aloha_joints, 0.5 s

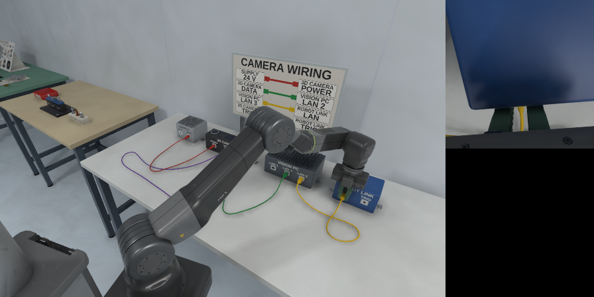R joints 39 66 37 0 76 -23, 573 -501 47, 0 0 -100, -27 -96 0, 14. Torso joints 455. Base. Camera -242 -333 727, 78 30 -54, 35 -94 -2
[0.682, 1.157, 0.649, 0.001, 1.334, -0.407, 0.13, 0.455, 0.000, 0.000, 0.000]

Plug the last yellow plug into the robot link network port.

[0.682, 1.153, 0.651, 0.000, 1.338, -0.407, 0.25, 0.456, 0.000, 0.000, 0.000]
